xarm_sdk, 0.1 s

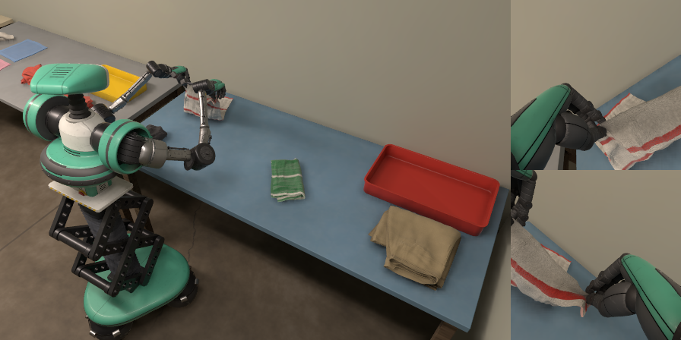R 669 -145 214, 28 11 -95, 94 15 30, 0, tips 16 41 124, 23 54 127, 5 50 126, -13 47 122, -28 49 109. L 703 49 210, 30 -12 -95, -95 9 -31, 0, tips 16 -37 125, 22 -52 126, 4 -50 124, -13 -47 122, -28 -49 109. Base. Camera -672 -1183 1296, 62 38 -68, 50 -87 -3
right.set_servo_cartesian([668.8, -145.1, 214.3, 162.6, -3.6, 100.1])
right.set_gripper_position(0)
right.move_thumb(15.9, 41.3, 124.3)
right.move_index(22.6, 53.8, 126.7)
right.move_middle(4.5, 50.3, 126.0)
right.move_ring(-12.7, 47.1, 121.8)
right.move_little(-28.0, 49.2, 109.5)
left.set_servo_cartesian([702.8, 49.4, 210.3, -161.8, -4.7, -96.9])
left.set_gripper_position(0)
left.move_thumb(15.6, -36.7, 124.7)
left.move_index(22.0, -52.5, 126.3)
left.move_middle(3.7, -49.7, 124.1)
left.move_ring(-12.7, -46.6, 121.9)
left.move_little(-27.9, -48.8, 109.2)
base.move(0.0, 0.0, 0.0)

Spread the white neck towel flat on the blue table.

right.set_servo_cartesian([667.9, -145.1, 216.4, 162.5, -3.6, 100.1])
right.move_thumb(21.3, 83.4, 98.2)
right.move_index(17.7, 23.9, 111.4)
right.move_middle(5.0, 36.4, 118.2)
right.move_ring(-12.7, 47.3, 121.7)
left.set_servo_cartesian([701.9, 49.3, 212.2, -161.7, -4.7, -96.9])
left.move_thumb(21.6, -81.2, 98.0)
left.move_index(17.7, -23.8, 110.8)
left.move_middle(5.0, -39.4, 118.2)
left.move_ring(-12.6, -47.3, 121.8)
left.move_little(-27.8, -49.6, 109.2)
